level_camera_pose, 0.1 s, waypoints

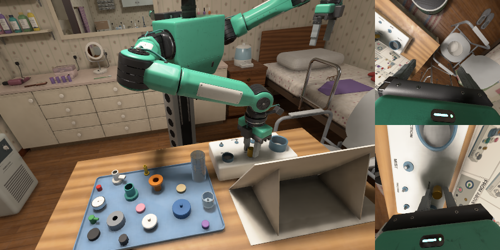R 196 475 555, -1 100 0, 50 0 -87, 33. L 507 165 824, 0 100 0, 78 0 62, 110. Base. Camera 579, -4 53 85, 100 8 0
R549619389499600500550500413033 L627541456500600500578500562110 B500500500

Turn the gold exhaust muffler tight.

R549619389500600501585501447033
